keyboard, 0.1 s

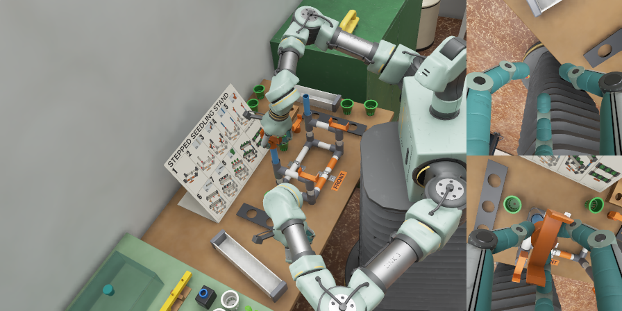R -88 1053 942, -24 95 18, 65 2 76, 25, tips 0 -21 147, 18 10 147, -17 10 146. L -55 1129 598, 2 100 0, -72 1 69, 40, tips 0 28 146, 24 -14 147, -24 -14 147. Base. Camera 1329, -15 75 64, 98 20 0

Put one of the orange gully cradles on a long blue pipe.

R> f5 x15 L> x1
